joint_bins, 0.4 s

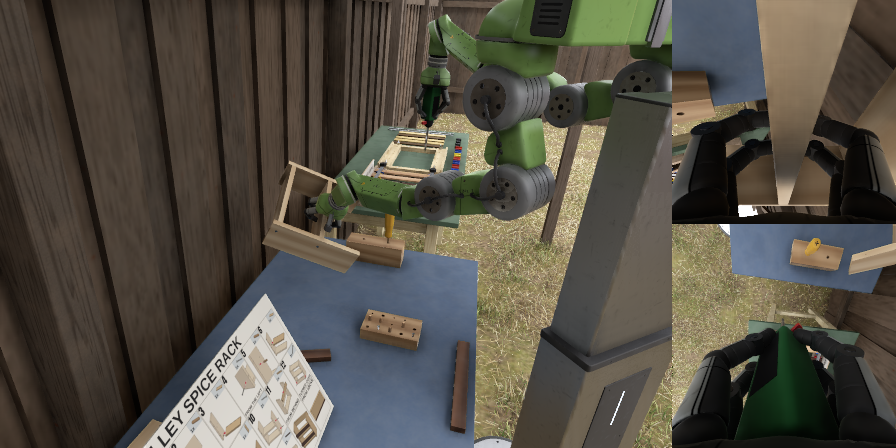R joints -10 68 27 19 123 144 74, 703 -89 476, 5 1 -100, 52 85 3, 17, tips 20 -16 144, 18 18 145, -18 18 145, -18 -18 145. L joints 15 -20 75 27 26 -41 -133, 658 318 184, 74 5 -67, 31 86 41, 10, tips 17 13 130, 18 -12 128, -18 -12 131, -18 14 133. Torso joints 847. Base. Camera -544 815 790, 82 -38 -43, -41 -91 3

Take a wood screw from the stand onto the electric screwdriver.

128 128 128 128 128 128 128 6 128 128 128 128 128 128 128 128 128 128 128 128 142 154 129 99 144 48 118 0 128 128 128 128 128 128 128 128 128 128 128 128 128 128 128 128
